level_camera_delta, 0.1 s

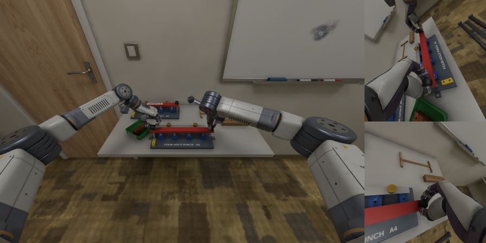R 157 435 510, -1 100 1, 61 0 79, 20, tips 14 29 124, 24 63 125, 6 63 126, -10 43 56, -22 41 51. L -160 436 511, 0 100 0, -98 -1 -21, 19, tips 15 -29 124, 24 -64 125, 6 -63 125, -10 -43 56, -22 -42 51. Base. Head 0 38. Camera 528, 0 62 79, 100 0 0

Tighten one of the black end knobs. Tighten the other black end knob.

R500498499499555499485t504512497i498494498m500494497r500500500l501499501 L500499499500555500485t502478492i498512496m500509496r500501500l501501500 B500500500
